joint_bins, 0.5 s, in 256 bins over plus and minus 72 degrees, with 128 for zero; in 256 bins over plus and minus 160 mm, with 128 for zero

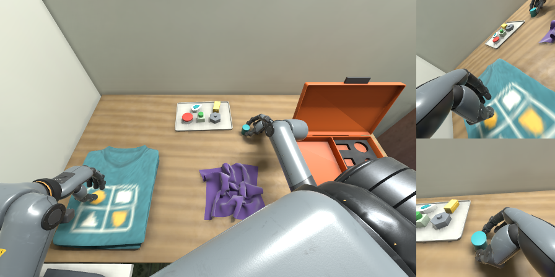R joints -17 13 18 109 34 -52 36, 474 -427 23, 38 51 -77, 72 -68 -10, 18, tips 17 22 124, 25 67 125, 6 45 64, -14 43 57. L joints -6 35 -19 136 31 -78 4, 437 165 127, -2 1 -100, -81 58 2, 14, tips 17 -31 124, 25 -62 125, 6 -62 125, -14 -63 121. Torso joints 710. Base. Camera 114 -34 655, 52 -28 -81, -47 -88 0

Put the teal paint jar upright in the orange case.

128 128 128 128 128 128 128 81 128 121 128 129 136 128 128 127 134 128 127 132 128 128 128 128 128 128 128 38 128 128 128 128 128 128 128 128 128 128 128 128 128 128 128 128
